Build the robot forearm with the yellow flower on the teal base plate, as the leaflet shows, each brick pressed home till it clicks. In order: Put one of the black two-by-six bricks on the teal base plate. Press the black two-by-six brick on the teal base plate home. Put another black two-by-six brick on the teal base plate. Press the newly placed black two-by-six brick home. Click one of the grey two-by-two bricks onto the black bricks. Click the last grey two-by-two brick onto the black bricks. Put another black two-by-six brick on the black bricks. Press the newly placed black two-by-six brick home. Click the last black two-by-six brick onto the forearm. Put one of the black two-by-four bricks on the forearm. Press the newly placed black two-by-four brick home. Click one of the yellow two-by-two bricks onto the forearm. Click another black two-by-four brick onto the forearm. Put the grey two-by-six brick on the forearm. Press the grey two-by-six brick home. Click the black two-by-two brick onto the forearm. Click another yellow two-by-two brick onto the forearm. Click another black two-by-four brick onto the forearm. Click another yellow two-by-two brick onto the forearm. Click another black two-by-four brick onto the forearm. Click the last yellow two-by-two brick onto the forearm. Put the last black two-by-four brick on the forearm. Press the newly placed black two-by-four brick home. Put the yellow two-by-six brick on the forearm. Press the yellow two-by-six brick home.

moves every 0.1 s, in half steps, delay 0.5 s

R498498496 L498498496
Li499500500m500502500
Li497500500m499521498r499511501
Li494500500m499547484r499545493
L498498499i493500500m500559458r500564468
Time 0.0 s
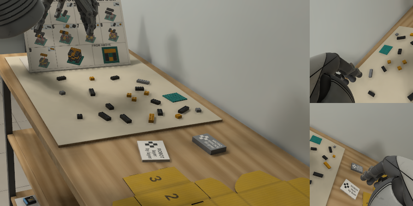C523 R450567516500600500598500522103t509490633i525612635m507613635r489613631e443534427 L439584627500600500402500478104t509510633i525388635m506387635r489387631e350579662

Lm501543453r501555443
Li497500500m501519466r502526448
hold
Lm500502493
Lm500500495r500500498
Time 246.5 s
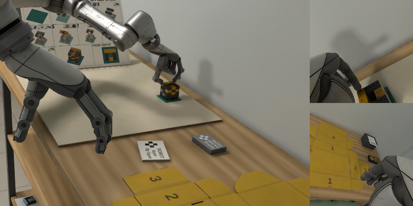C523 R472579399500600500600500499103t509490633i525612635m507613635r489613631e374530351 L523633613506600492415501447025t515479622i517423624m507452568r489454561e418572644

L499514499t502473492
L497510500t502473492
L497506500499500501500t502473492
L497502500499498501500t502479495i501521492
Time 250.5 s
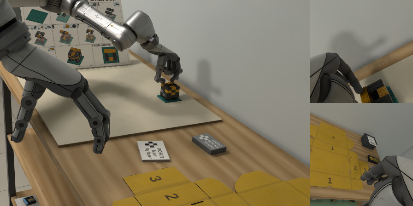C523 R471579399500600500600500499103t509490633i525612635m507613635r489613631e374530351 L523633614507599490415500447010t517468620i518431622m507453580r489457571e417572644

L496522501490500502500t499495501i501510497m500500497r500500497
L496508499499500513500t499501502i501506500
L496494496500500511500t498505503i500501501m500501500r500499500
L496480496t497512504i498492503m500501503r500500504
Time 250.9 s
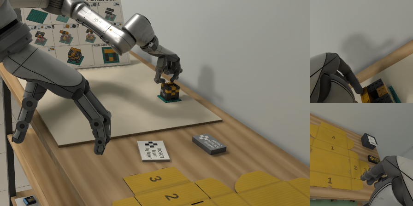C523 R472579399500600500600500499103t509490633i525612635m507613635r489613631e375530351 L523634614510600500415508447006t517465619i518433622m507453577r489457568e419573643

L496470499t497517504i498485504m500502504r500500506
L494468500i498487503m500501504
L497474500m500500502
L499478499m500498503
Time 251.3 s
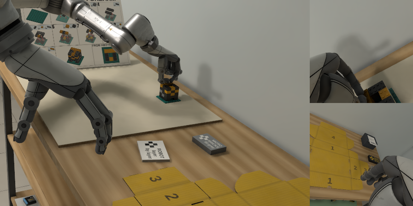C523 R472579399500600500600500499103t509490633i525612635m507613635r489613631e375530351 L523634614509599494415504447000t519456618i520440620m507453573r489456565e417573644

hold
L499494501
hold
hold
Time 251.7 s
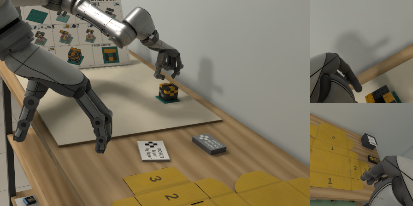C523 R472579399500600500600500499103t509490633i525612635m507613635r489613631e374530351 L523629614508600494415503447015t516472622i518426624m507455578r489456571e417570645

L496508493t500498500i500502500e506500497
L493518487t501495500i501505500
L493518487t501494499i501506498m500500499r500500499
L493516490t500499500i500501500m499500500r500500501
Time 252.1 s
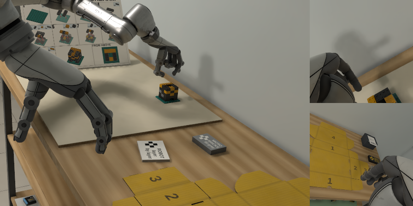C523 R472579399500600500600500499103t509490633i525612635m507613635r489613631e374530351 L523627614508600494415503447018t516473622i517425624m507453580r489456571e417569645

L496512496t500499500i499500500
L499512499t501493498i501507498m500500499r500500499
L497520500497500500500t500499500i500501500m500500501r500501500
L499526501493500502500t500497499i500503499m501500500r500500499
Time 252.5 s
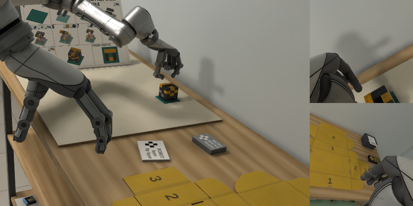C523 R472579399500600500600500499103t509490633i525612635m507613635r489613631e374530351 L522629612508600494415503447014t516471622i518428624m507453580r489456571e417569645

L497528503492500503500t499503502i499497502m500500501r500500501
L497538503493500504500t499504502i499496503
L499538501504500510500i499496503
L497538500514500514500t499500502i499499502m500500499r500500499
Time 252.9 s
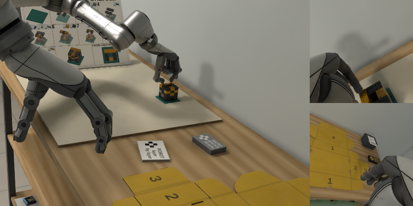C523 R472579399500600500600500499103t509490633i525612635m507613635r489613631e374530351 L522632611508600494415503447007t517466621i518432622m507453579r489456571e418571644

L496536499517500502500t500497501i500502501m500500496r500500497
L493536499514500488500t500494500i501505500
L492536503501502484500t500492500i501506499m500500496r500500497
L496534507487502488500t500494501m500500497r500500497
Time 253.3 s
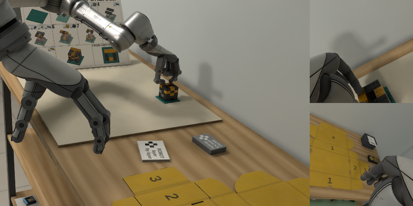C523 R471579399500600500600500499103t509490633i525612635m507613635r489613631e374530351 L522634611507599489415500447006t517465620i519434620m507453580r489457571e417572644

L500524506490500502500t498507504i498493504m500500502r500500503
L501510504499500513500t498511505i498489505m500500502
L503494503t497518505i497482505
L499482501501500504500t497519505i497482505m500500502e507480498
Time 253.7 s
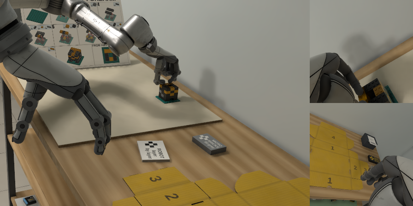C523 R472579399500600500600500499103t509490633i525612635m507613635r489613631e375530351 L521634611510600499415508448002t518463618i519436621m507453576r489456569e419573643

L496474501t497516504i497486503m500500502
L494470503t499505502i499496501m500500503
L494472500t501496499i501504499
L499478499t501492498i501507498
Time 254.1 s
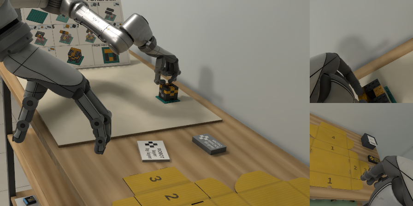C523 R472579399500600500600500499103t509490633i525612635m507613635r489613631e375530351 L522634611509599494415505448002t518462619i519436620m507453577r489457570e417573644

L500486500
hold
hold
L497498500
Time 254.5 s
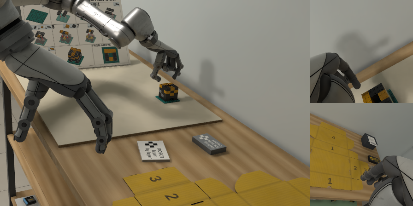C523 R472579399500600500600500499103t509490633i525612635m507613635r489613631e374530351 L522629611507600494415503448029t514481624i516418625m507453579r489456571e417569645

L497496500t500502500i500498500
L496482499t499506500i499494500
L493464499t498509502i499491502
L484444496t498511505i499489505
L474430492t497513508i500490508
